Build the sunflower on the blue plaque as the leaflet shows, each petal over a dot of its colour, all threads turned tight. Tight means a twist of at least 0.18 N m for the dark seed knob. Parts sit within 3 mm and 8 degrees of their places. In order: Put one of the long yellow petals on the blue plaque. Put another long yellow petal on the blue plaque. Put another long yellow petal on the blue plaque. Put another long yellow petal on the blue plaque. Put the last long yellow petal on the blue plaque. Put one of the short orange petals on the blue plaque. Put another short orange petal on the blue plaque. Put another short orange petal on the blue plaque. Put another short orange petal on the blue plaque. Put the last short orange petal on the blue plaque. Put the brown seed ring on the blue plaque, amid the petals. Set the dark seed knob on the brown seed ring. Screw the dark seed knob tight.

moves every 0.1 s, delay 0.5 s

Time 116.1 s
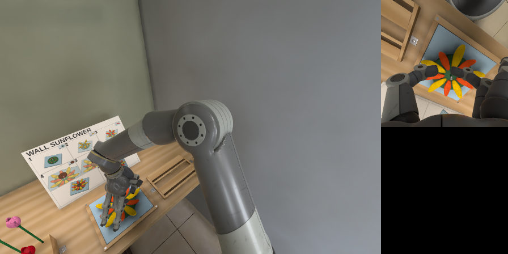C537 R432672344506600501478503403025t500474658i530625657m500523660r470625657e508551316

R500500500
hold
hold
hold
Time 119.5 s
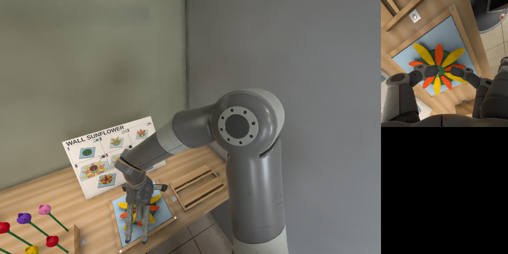C537 R454672333500600500495500400025t500474658i530625657m500523660r470625657e525540303

R512500495500503500500 B514500517
R511500496500503500500 B514500516
R511499495500503500500 B513500515
R511500495499503500500 B512500514
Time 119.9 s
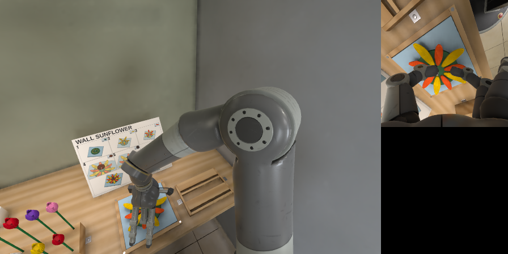C537 R459671331500600500490500400025t500474658i530625657m500523660r470625657e527537299

R510500496499503500500 B511500513
R510500496500503500500 B510500512
R509500497 B509500511
R507500497500502499500 B508500509
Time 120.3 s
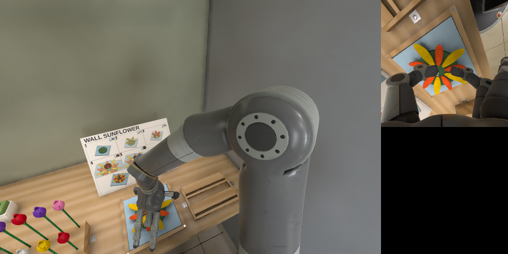C537 R465672329500600500485500401025t500474658i530625657m500523660r470625657e529535294

R507500498500503499500 B508500508
R506500499500502500500 B506500507
R505500499500501500500 B505500506
R505500499500501500500 B504500504
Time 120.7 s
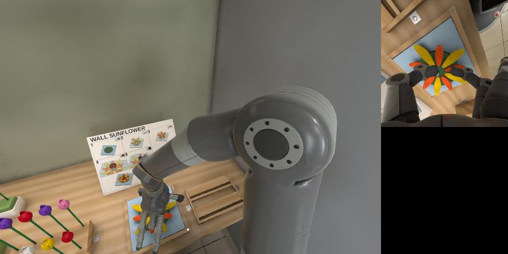C537 R470672327500600500480500402025t500474658i530625657m500523660r470625657e530534288

R504500500500501500500
R503500501500501500500 B501500501
R502499500500501500500
R502500501
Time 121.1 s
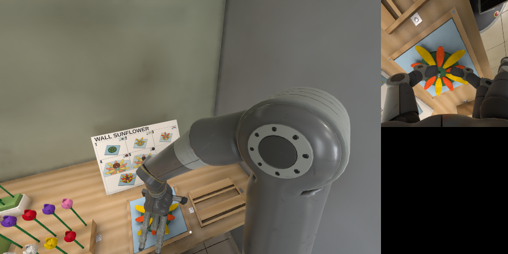C537 R473672326500600500477500403025t500474658i530625657m500523660r470625657e531533285

R501500501
hold
hold
hold
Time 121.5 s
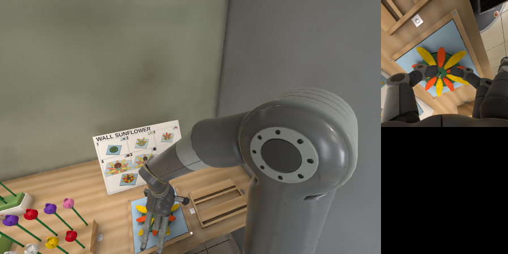C537 R474672326500600500475500403025t500474658i530625657m500523660r470625657e531533284

R508497506500505500500t500492500m500508500
R517492514500512500500t500486504m500516506
R530486525500522500500t500486506
R542481535500531500500m500509505
R548478541500535501500
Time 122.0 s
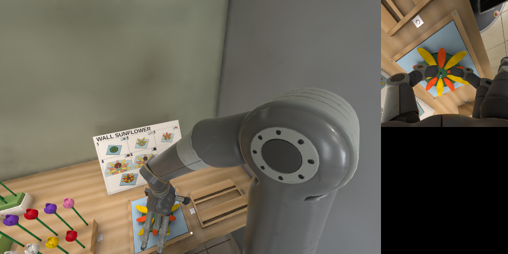C537 R475672326500600500474500403025t500474658i530625657m500523660r470625657e531533284

R549477543500536500500
R549477545500535499500
R548477546500534499500
R546477548501532500500
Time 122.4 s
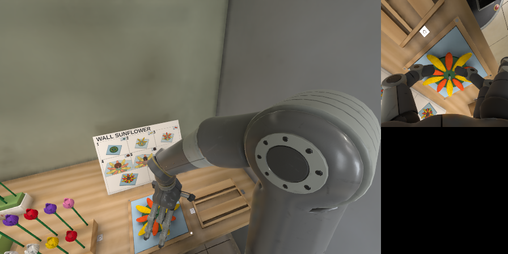C537 R482668332500600500457500410048t500464661i530625657m500536665r470625657e532532280

R544478550501531500500
R540481552500530500500t500499500
R536487554500528500500
R529497558500526499500
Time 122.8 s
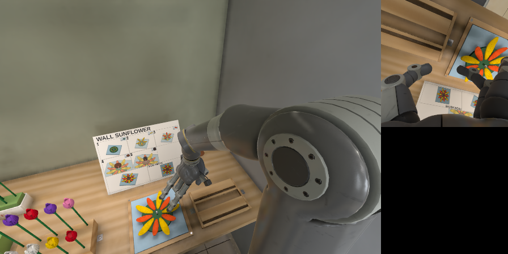C537 R504658351499600500416499445056t500459665i530625657m500539667r470625657e535531277

R520507562500525499500
R507521565501524500500
R494532565501522500500
R481539563501521500500
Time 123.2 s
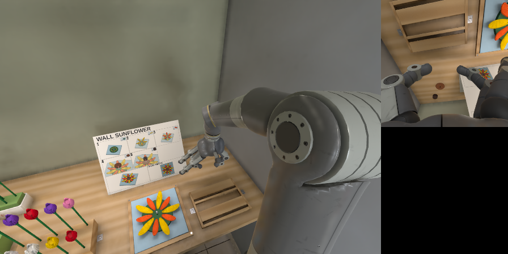C537 R523648373498600501400498491056t500459664i530625657m500539667r470625657e541533287

R471543559502519500500
R467540551502517500500
R468534541502514500500
R476524526502509501500
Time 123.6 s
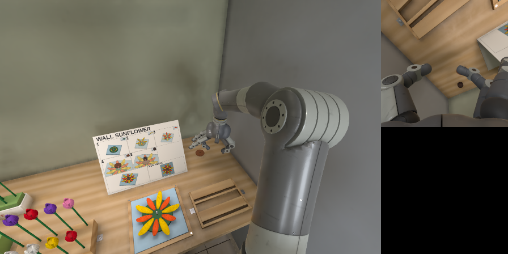C537 R532651400498600500405498531057t500459664i530625657m500539667r470625657e548544310

R486515513502504501500
R494507504
R497505501e503501501
R498503500e504500500
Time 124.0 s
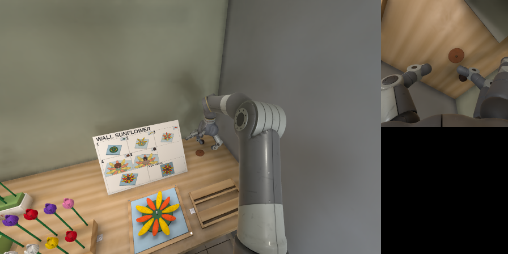C537 R523668426498600500419499558057t500459664i530625657m500539667r470625657e543564335

hold
hold
R500500500
hold
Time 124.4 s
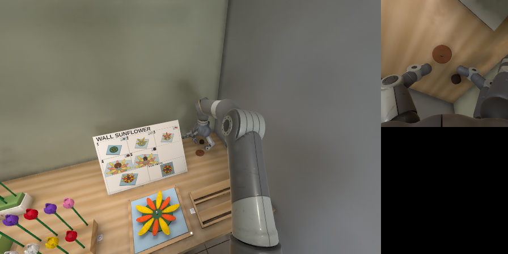C537 R517676433498600501425498566057t500459664i530625657m500539667r470625657e538573342

hold
R499502496
R498506493
R497510491
R497514492
R498516494
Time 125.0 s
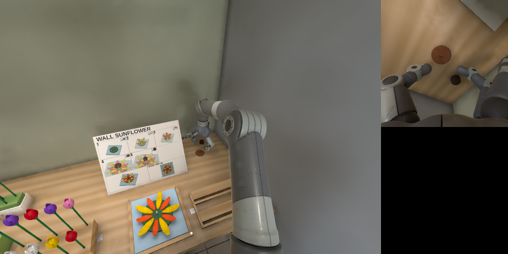C537 R516677433498600502424497565057t500459664i530625657m500539667r470625657e539573342

R500515497
R500511500
R500506500
R500503500
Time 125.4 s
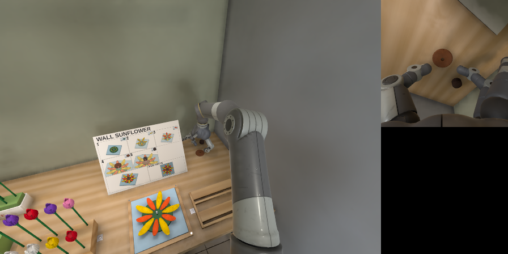C537 R516680431498600502424497565057t500459664i530625657m500539667r470625657e540572342

R500502500
R500502500
hold
hold
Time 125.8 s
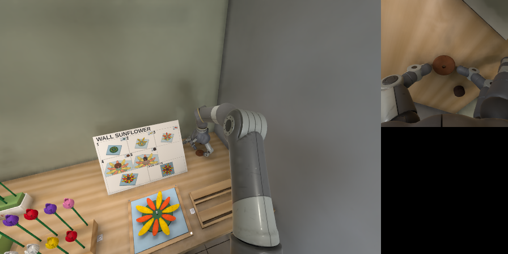C537 R515686429498600502424497565057t500459664i530625657m500539667r470625657e540573342

R500501500t500503498m500496494
R500503500t500513494m500488494
R500503500t500512494m500488495
R500502500t500507497m500501500
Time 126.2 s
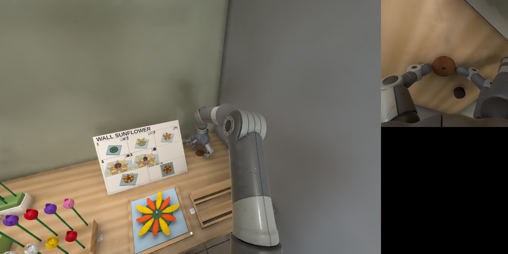C537 R515687429498600502424497565057t500459664i530625657m500539667r470625657e540574343

Rt500498502i500498502m500497499r500498502
R500502500t500498503i500494505m500495498r500494505
Rt500499502i500493506m500493497r500493506
Rt500502499i500494505r500492506
R500500499t500504498i500494505m500495497r500492506
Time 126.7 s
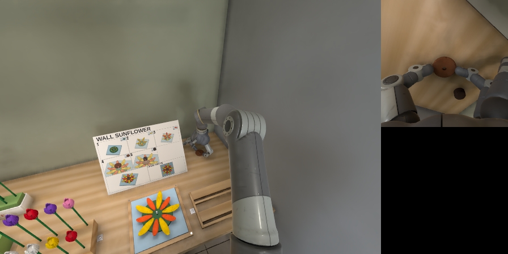C537 R515688429498600502424497565047t500464661i530625657m500534662r470625657e540574343

R500498500i500494504m500494497r500492506
R500494500t500504498i500495504r500493505
R500491500t500505496i500496503m500492497r500493504
R500488500t500506496i500495503r500495503
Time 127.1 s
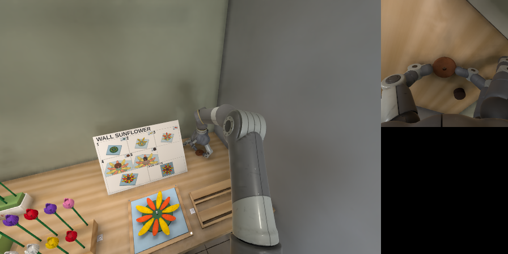C537 R515688430498600502424497565049t500462662i530620661m500534661r470620661e540574343

R501483500i500497502m500491497r500494503
R501472499500501500500i500496502m500490497r500494503
R502461496500503500500t500506498i500494503m500489496r500493504
R506455484500508500500i500494504r500494503
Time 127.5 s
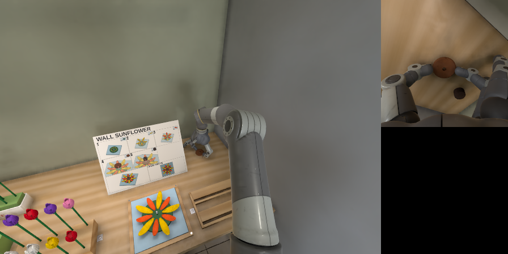C537 R515687429498600502424497565048t500462661i530613666m500534660r470611668e540574343

R509453470499515500500i500493504r500495503e506463467
R506453456499521500500e506458457
R501455447499524500500m500489496r500497502
R492455442498524500500i500497501
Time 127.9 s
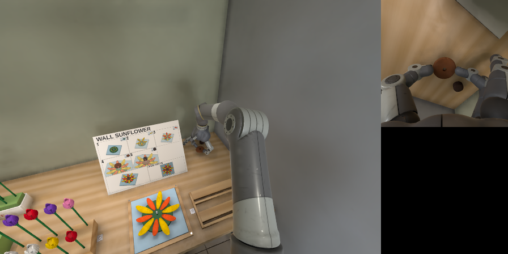C537 R515681429498600502425497566047t500463659i530609669m500533660r470604671e540570340

R482454441498523501500
R474459443498520501500t500505499i500497501r500499500
R468466445498516500500i500497501
R464485448498511500500
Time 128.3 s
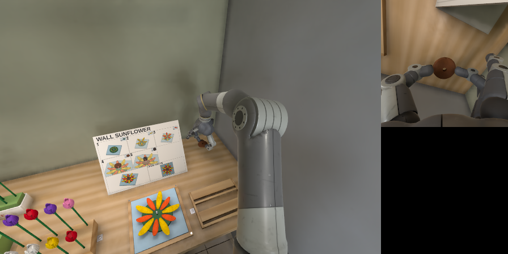C537 R518661420498600503437497577046t500464659i530602673m500533660r470598675e541554326

R461506449498506500500
R460524450499500500500
R459534452499495500500
R458539452499490500500
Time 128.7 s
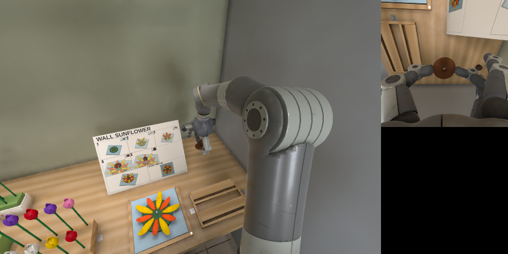C537 R511639392498600503471496596046t500464659i530597675m500533660r470595676e537538300

R459541453500486500500
R459541452500483500500
R460540452500480500500
R466537457500480500500
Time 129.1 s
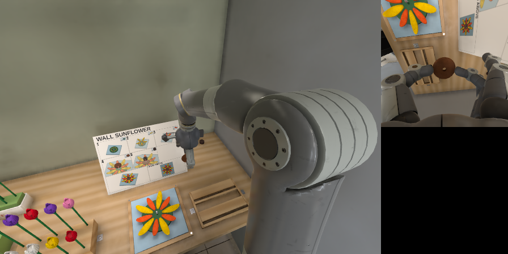C537 R495640369499600503480497598046t500463659i530595676m500533660r470595676e532532284

R473532464500483500500
R483523476500489501500
R492514488499494501500
R498507497
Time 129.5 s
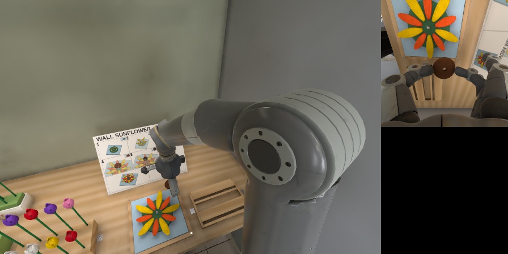C537 R476658348499600502461498592046t500463659i530595676m500533660r470595676e528532283

R500504500
R500503501
hold
Rt500505499m500489495
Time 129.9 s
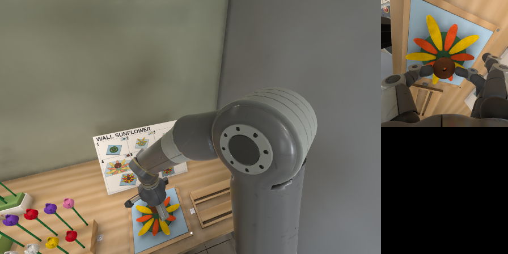C537 R464672332499600502440498580046t500463659i530595676m500533660r470595676e523534289

hold
hold
R502502500495500508500
R503504501489500516500e516500507
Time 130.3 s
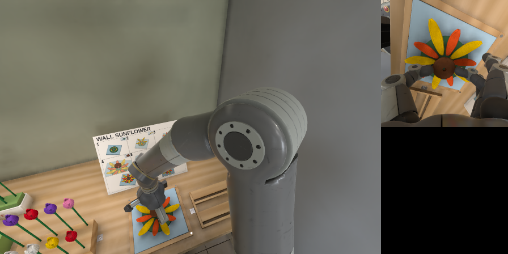C537 R464674332499600501438498578046t500463659i530595676m500533660r470595676e522535291

R504504504488500519500e516502511
R501503504492500513500
R500503502
hold
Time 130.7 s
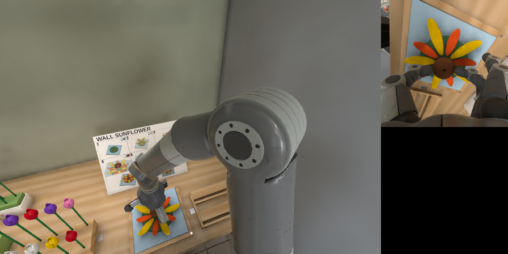C537 R464674332499600501438498578046t500463659i530595676m500532660r470595676e522535291

R499502500
R500502500
R501503500
R501503499
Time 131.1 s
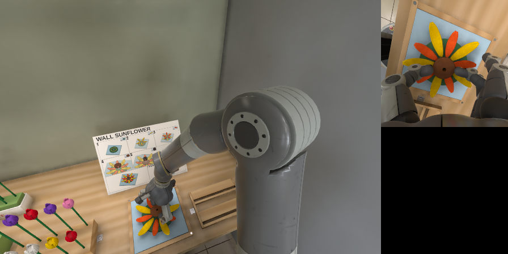C537 R464676332477597487438496579046t500463659i530595676m500532660r470595676e528536295

R501505500
R500507500
R500508500
R500506500
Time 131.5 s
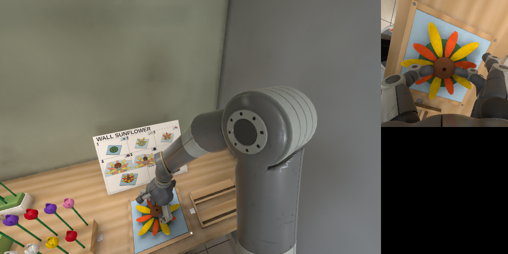C537 R464677332476596487439496579046t500463659i530595676m500532660r470595676e528536296

R501507500
hold
Rt500507499m500490498
hold
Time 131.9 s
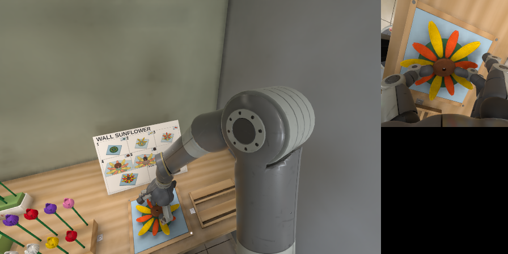C537 R464678332476596487439496579046t500463659i530595676m500532660r470595676e528537298

hold
R500504500507501495500
R500502500513501489500e486494480
R499500499516501486500e485495481
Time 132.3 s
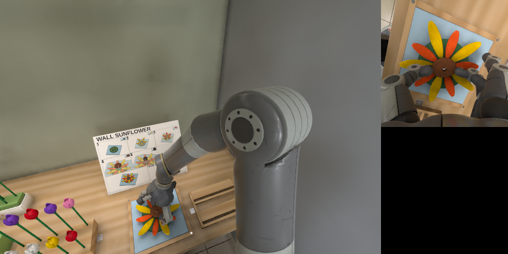C537 R464679332476596487439495579048t500462658i530595676m500533659r470595676e528537298

R499498500516501487500
R499495499515501488500
R499496499511500491500
R499498501506500496500
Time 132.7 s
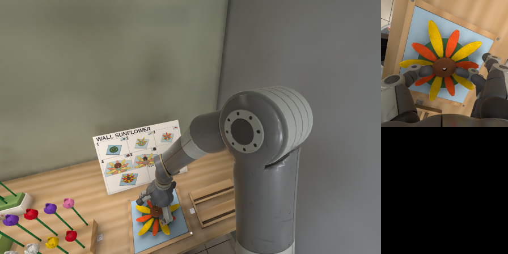C537 R464679332479597491439494579048t500463658i530595676m500534659r470595676e526536295

Rm500488495
R500499501500500500500
hold
hold
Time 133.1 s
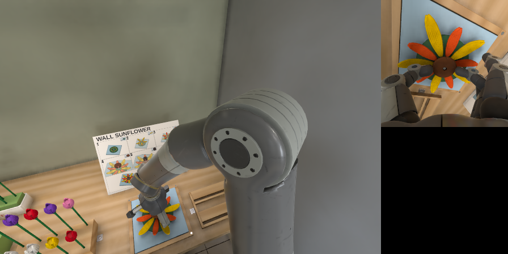C537 R464678332498599514438488578048t500463659i530595676m500534661r470595676e519535287

R501498502
R503496503
R502498503
R501501502t500507497m500492498
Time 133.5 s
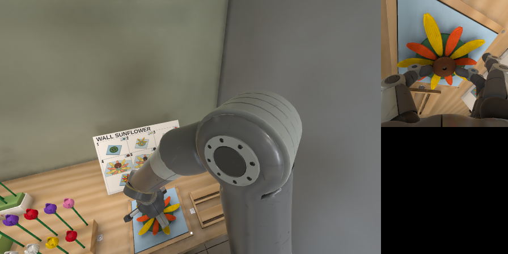C537 R464678332502598519438486577048t500462659i530595676m500534661r470595676e518534286

R499503501t500506498m500496500
R498503501t500509498m500495500
R498502502
hold
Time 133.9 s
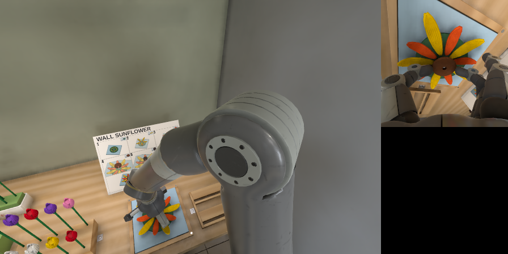C537 R465677333502598519438486577043t500463659i530595676m500529659r470595676e519534285

R500500501500500500500t500506499
hold
R498501501t500508498m500497500
Rt500508498
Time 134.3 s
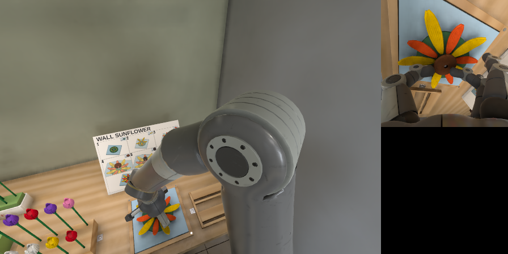C537 R465677333502598519438487577030t500467657i530595676m500520657r470595676e518534286

Rt500508499m500497500
Rt500503502i500508496m500508504r500508496
Rt500501502i500523486m500510504r500523486
R496500504i500523486
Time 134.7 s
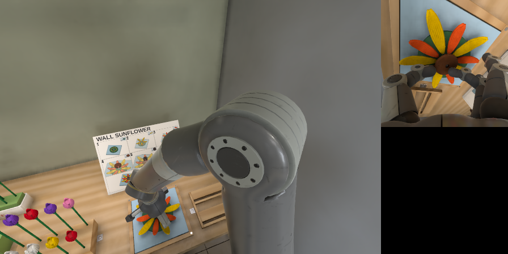C537 R466677332502598519438487577025t500470657i530595676m500518656r470595676e518534285

R495499505i500517489r500516489
R495498505t500504499i500510492r500511492
R495498505t500506499i500507494
R495499505t500507499r500505496
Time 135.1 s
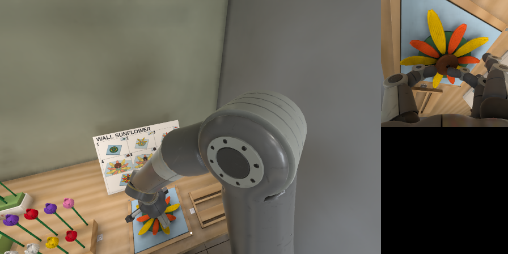C537 R466677332502598519438487578020t500472657i530595676m500515656r470595676e518534285

Rt500508499
Rt500510498
Rt500511498
Rt500511498
